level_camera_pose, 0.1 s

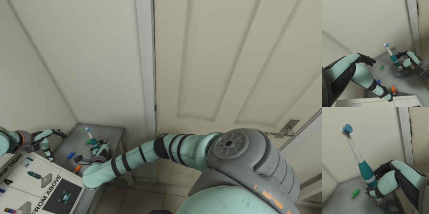R -319 573 380, -74 41 53, 58 0 81, 34, tips 13 16 104, 18 63 105, 3 63 105. L -388 442 287, 17 99 2, 12 0 -99, 81, tips 13 10 103, 20 -89 104, 5 -89 105. Base. Camera 676, 0 64 77, 100 -1 0
R420643345426541553558500581034t500500500i500500500m500500500 L403610322517599502512500401081t500500500i500500500m500500500 B500500500

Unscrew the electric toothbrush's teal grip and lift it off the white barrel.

R420643345441544568575500566034 L403611322
